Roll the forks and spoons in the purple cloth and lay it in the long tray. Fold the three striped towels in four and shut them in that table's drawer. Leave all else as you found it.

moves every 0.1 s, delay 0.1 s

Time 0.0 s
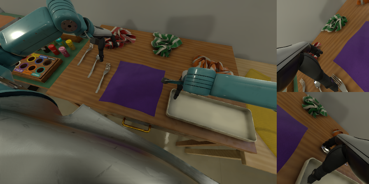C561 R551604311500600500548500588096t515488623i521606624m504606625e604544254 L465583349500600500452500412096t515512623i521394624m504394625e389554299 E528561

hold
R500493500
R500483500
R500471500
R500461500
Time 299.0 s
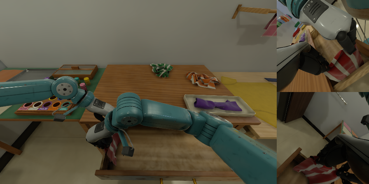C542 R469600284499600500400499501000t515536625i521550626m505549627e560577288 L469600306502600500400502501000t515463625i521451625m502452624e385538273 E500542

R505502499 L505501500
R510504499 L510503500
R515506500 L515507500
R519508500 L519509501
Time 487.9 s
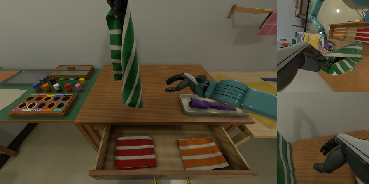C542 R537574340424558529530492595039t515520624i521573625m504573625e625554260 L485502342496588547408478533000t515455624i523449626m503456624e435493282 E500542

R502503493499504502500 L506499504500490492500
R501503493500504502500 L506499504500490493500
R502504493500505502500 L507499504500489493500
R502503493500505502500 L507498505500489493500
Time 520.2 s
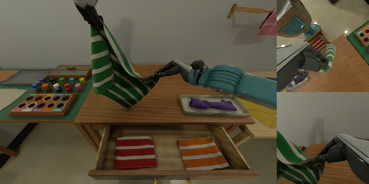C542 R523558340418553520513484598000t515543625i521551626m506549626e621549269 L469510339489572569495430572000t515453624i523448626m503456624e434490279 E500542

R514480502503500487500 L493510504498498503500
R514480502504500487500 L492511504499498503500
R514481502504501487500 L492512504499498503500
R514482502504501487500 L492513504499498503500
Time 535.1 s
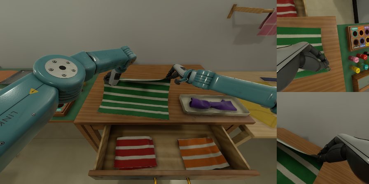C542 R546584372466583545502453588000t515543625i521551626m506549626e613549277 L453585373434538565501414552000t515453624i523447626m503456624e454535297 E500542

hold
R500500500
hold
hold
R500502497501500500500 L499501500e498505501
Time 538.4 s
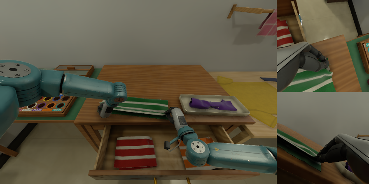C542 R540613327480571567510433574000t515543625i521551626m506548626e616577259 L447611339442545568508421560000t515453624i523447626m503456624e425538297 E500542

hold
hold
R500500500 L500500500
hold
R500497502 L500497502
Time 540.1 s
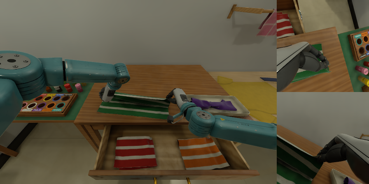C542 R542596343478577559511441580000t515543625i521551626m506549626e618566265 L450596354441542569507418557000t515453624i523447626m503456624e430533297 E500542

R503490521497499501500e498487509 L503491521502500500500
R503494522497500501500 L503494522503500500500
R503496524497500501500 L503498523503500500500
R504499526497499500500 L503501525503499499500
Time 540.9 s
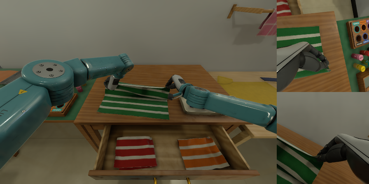C542 R545593363475582552510449585000t515543625i521551626m506549626e614560273 L452593374440538570505414551000t515453624i523447626m503456624e446539298 E500542

R501514504e497503502 L501514505
R500516495501501499500 L500515496e494512501
R498511487502501499500 L498511488499501501500e481506502
R497508479503501500500 L496507481498501500500
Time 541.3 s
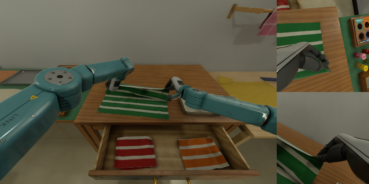C542 R545598363475582552511449585000t515543625i521551626m506549626e612561274 L452598375440538571505414551000t515453624i523447626m503456624e450544298 E500542

R497507474504501500500 L496505476497501500500
R497507474504501499500 L496505474497501500500
R497507476504500499500 L496506475497501500500
R497508477504500499500 L496507477497500501500
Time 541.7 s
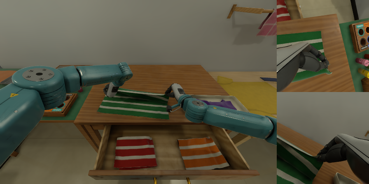C542 R544601353477579557511444582000t515543625i521551626m506549626e615566269 L451600365442540571507416553000t515453623i523447626m503456624e438543298 E500542

R497509478503501499500 L497508478497500501500
R497510478503501499500 L497509479e488497499
R497510478504500499500 L497509480497500500500e490496499
R497511479504500499500 L497509480e490498499
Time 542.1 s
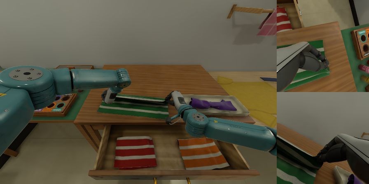C542 R542604344478576561511440579000t515543625i521551626m506549626e616570265 L450604356442542570508418556000t515453623i523447626m503456624e431542298 E500542

R497511479503500499500e501507494 L497509480497501500500
R497511479503500499500 L497509479
R497510479503500499500 L497509479498500500500
R497511479502500500500 L497510479498499501500
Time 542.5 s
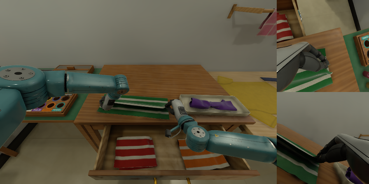C542 R541608335479573565510436576000t515543625i521551626m506549626e617573262 L449607347443544569508419558000t515453623i523447626m503456624e427541297 E500542

R497510480502500500500 L497510480498499501500
R498509483502500499500 L497508483498500500500
R498507487502500499500 L498505487
R499504493 L499503493
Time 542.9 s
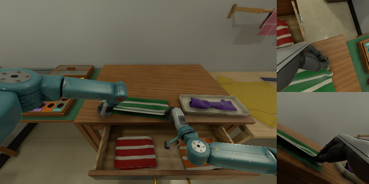C542 R540612327479571567510434574000t515543625i521551626m506548626e617577258 L448611339442545568509421560000t515453623i523447626m503456624e423543296 E500542

hold
L499501500
hold
L500500500
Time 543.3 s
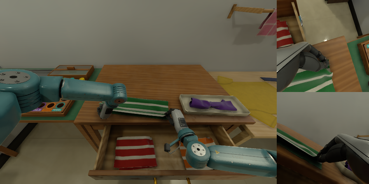C542 R540613326480571567510433574000t515543625i521551626m506548626e616578257 L447612338442546567508421561000t515453623i523447626m503456624e422543296 E500542

hold
Rt504533485
Rt504529487i498482492m499491494 Lt503479489i496518491m502505496
Rt502511495i499496498m499501497 Lt501495496i498506497m501496499
Rt501493499i500508499m500512500 Lt500512500i498494499m500488500
Rt501487499m501512500 Lt499516502i498491500m500483502
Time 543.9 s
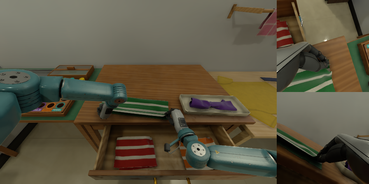C542 R540613326480571567510433574000t514543625i521551626m503549626e616578257 L447612338442546567508421561000t516452623i524447626m504454624e422543296 E500542

Rt501486499i500513499m501513499 Lt498521502i498490499m500481502
Rt500491499i500509500m500506499 Lt499513501i499494500
Rt500497500i500504501m500502500 Lt500504500i499498500m500497500
hold
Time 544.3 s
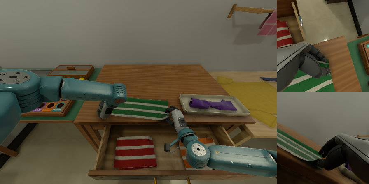C542 R540613326480571567510433574019t515530624i521564625m504564625e616578257 L447612338442546567509421561019t515471624i521436625m504437625e422543296 E500542

Lt500498500i500501500
Rt500501500
Lm500498501
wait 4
R501498497 L500501496m500497501
R501495494 L499501492
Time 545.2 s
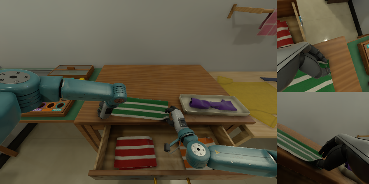C542 R540613326480571567510433574018t515530624i521563626m504563625e616578257 L447612337442546567508421561018t515470624i521437625m504437625e422543296 E500542

R502492492 L499500488
R502489490 L500500485
R503487489e507492497 L501498484
R504487489e507491497 L502496485
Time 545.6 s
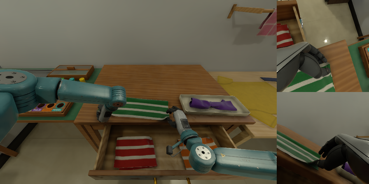C542 R541609322480571567510433574018t515530624i521563626m504563625e618577256 L447612332442546568508421561018t515470624i521437625m504437625e420543295 E500542

R503487491 L503493488
R502487493499499500500 L504490491m500501499
R501487497497495499500 L504488495498498497500
R501487500494492498500 L504487499496496495500
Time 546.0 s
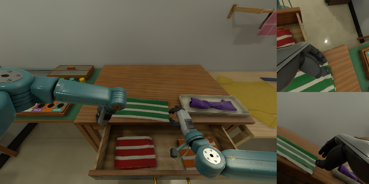C542 R542604318479572566509434574018t515530624i521563626m504563625e621574254 L449609327442546567508421561019t515470624i521437625m504435625e419542295 E500542

R500488501493490498500 L504486502495494494500m500501500
R499488502493490498500 L503486502494494493500
R498489502492490497500 L503485502494495493500
R497489502492490497500 L503483503495495494500
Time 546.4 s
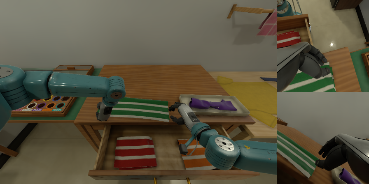C542 R542599319473579555496441581018t515530624i521563626m504563625e625565253 L450603327442557559496426567019t515470624i521437625m504436625e417540295 E500542

R496489503493490498500 L504482504496495494500
R496489503493490498500 L504482504495495494500e499489499
R496492502494492498500 L502485503496496495500
R497495502496495499500 L502489503498498497500
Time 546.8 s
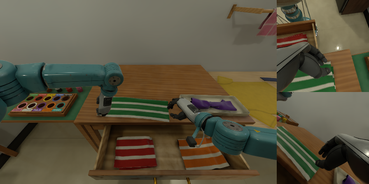C542 R540595319469585543482451585018t515530624i521563626m504563625e628558253 L452596329444566550484432571019t515470624i521437625m504437625e417536294 E500542

R499498501 L501495502499499499500
L500499501
hold
hold
hold
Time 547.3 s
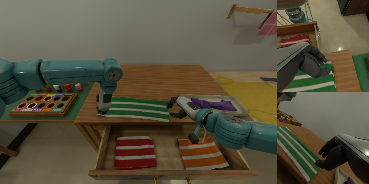C542 R539594319468586540479453586018t515530624i521563626m504563625e628556254 L452594329444567549482433572019t515470624i521437625m504437625e417535294 E500542

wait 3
R495500502499497498500t500494500i500506500m500506500 L503500503499498497500t500506500i500494500m500494500
R489500504499493496500t500489500i500511500m500511500 L508500506498495495500t500511500i500489500m500489500
R483500507498490495500 L513500511497493492500
R479500509498487493500 L517500514497491490500
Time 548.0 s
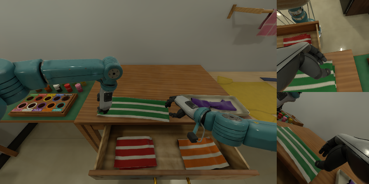C542 R537594320469587537474454585029t515525624i521569626m504569625e627555256 L454594330445570546477435572029t515475624i521431625m504431625e417535294 E500542

R477500509498486493500e486489526 L518499515497490489500
R477500509497486493500 L518500514497490489500
R477500508497486493500 L518500514497490489500
R477500508497485492500 L518500514497489489500
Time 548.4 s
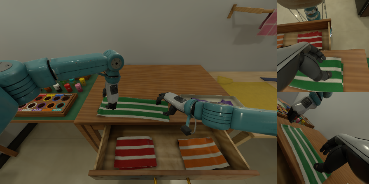C542 R528594323472592528453461579040t515519624i521574626m504574625e622551266 L461594336451580535458443571040t515480624i521426625m504426625e423537296 E500542

R479501508498485492500 L518500514497489489500
R479500508498486493500 L518501513497490489500
R479501507497486493500 L517501513497490489500
R479501507498486493500 L517501513497490489500
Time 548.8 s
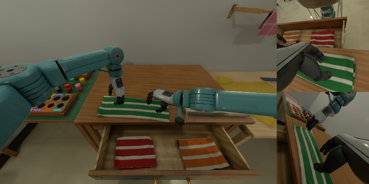C542 R519595326477595520433470568040t515519624i521574626m504574625e614545276 L469595341459588523439455565040t515481624i521426625m504426625e429540297 E500542

R479502506499487493500 L518503512499489489500
R478503506499487494500 L520503512500488490500
R477504506500487494500e472483518 L520504513500487490500
R477505506500488494500e472485516 L522506513500487490500
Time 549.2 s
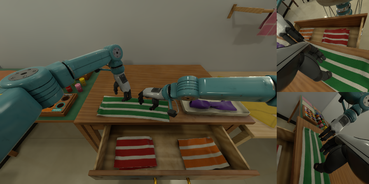C542 R510596329484598513419479554040t515519624i521574626m504574625e604537285 L477596346471594515423468555040t515481624i521426625m504426625e435543298 E500542

R477507505500488494500e470490515 L521508513501487490500
R478508505500487495500 L521508512501487490500
R479510505500487495500 L520510511500487490500
R481512505500488494500 L518510511500487490500
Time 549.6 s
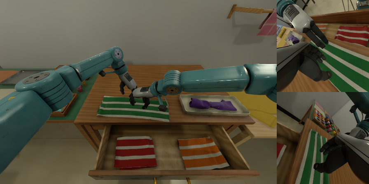C542 R501599331490599511409486538040t515519624i521574626m504574625e592533291 L487599351482598510410480538040t515481624i521426625m504426625e440546298 E500542

R484512505500488494500 L515512510501488490500
R487513504500487494500 L512513509501488490500
R491514503499488495500 L507515507500488491500
R495517503499490496500 L504516505500490492500
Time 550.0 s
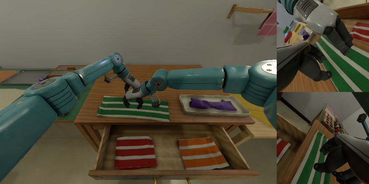C542 R494604333497600509402495521040t515519624i521574626m504574625e581538295 L494604355495600508402493521040t515481624i521426625m504426625e441551298 E500542

R498522503499494498500 L501522504499494495500
R499527502498498499500e492517501 L500527503498498498500
R501524502498500500500e494513500 L501524502498500500500
R501517501 L501517501
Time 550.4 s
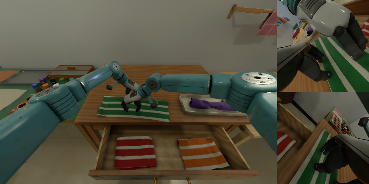C542 R493613334500600506401499511040t515519624i521574626m504574625e576545296 L495613357502600506401501511040t515481624i521426625m504426625e442557296 E500542

R500508500 L500508500
hold
hold
Rt500503500i500497500m500497500 Lt501497500i500503500m500502500
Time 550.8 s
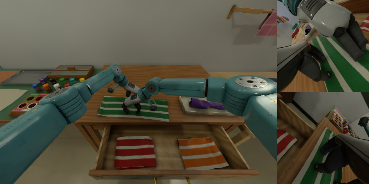C542 R493617335499600506401499512040t515519624i521574626m504574625e575548297 L495617358502600506401501511040t515481624i521426625m504426625e447558296 E500542

Rt500505500i500494500m500495500 Lt501495500i500505500m500504500
Rm500495500
Rt501505500i500494500m500495500 Li500505500m500504500
Rt501504500i500494500m500495500 Lt500496500i500505500m500504500
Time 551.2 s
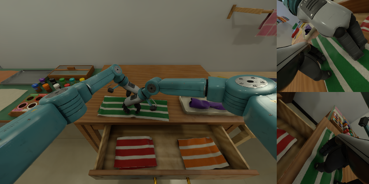C542 R492617335499600506401499511033t514522624i521570626m504569625e575548297 L495617358502600506401501511034t515478624i521429625m504430625e447558296 E500542

Rt501504500i500494500m500495500 Li500505500m500504500
Rt500504500i500493499m500495500 Lt500496500i500505500m500504500
Rt500504500i500493499m500495500 Lt500496500i500505500m500504500
Rt500504500i500494500m500495500 Lt500496500i500506500m500504500
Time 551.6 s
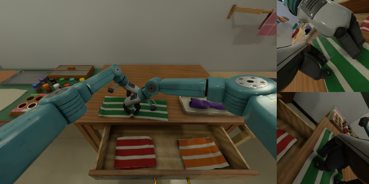C542 R492617335499600506401498511023t515525624i521563625m504563625e575548297 L495617358502600506401501511026t515475624i521434626m504435625e447558296 E500542

Rt500505500i500495500m500495500 Lt500496500i500506500m500504500
Rt500505500i500495500m500495500 Lt500496500i500506499m500504500
Rt501505500i500494500m500495500 Lt500496500i500506499m500504500
Rt501506500i500494500m500495500 Lt500495500i500506500m500504500
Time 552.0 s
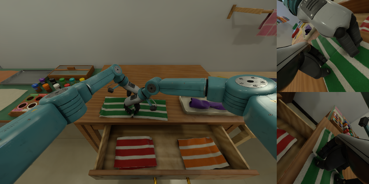C542 R492617335499600506401499511013t514529624i521557626m504557626e575548297 L496617357502600506401501512016t515471624i521440625m504440625e447558296 E500542

Rt501506500i500494500m500495500 L499504500m500504500
Rt500506500i500493499m500494500 Lt501495500i500505500m500504500
Rt500507499i500493498m500494499 Lt500495500i500506500m500504501
Rt500504499i500496499m500498499 Lt500495500i500506499m500504500
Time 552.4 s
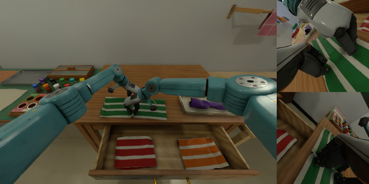C542 R492617335499600506401499511004t515532625i521551626m504551626e575548297 L496617357502600506401501512007t515467625i521445626m504445625e447557296 E500542

Rt502516495i499490496m500495497 Lt500494500i500507498m500505500
Rt503526490i498484493m501492495 Lt500493500i500503499m500506500
Rt504533486i497479490m501489494 Lt500497499
R500504500499500500500 Lt501489497i500507498m500504498
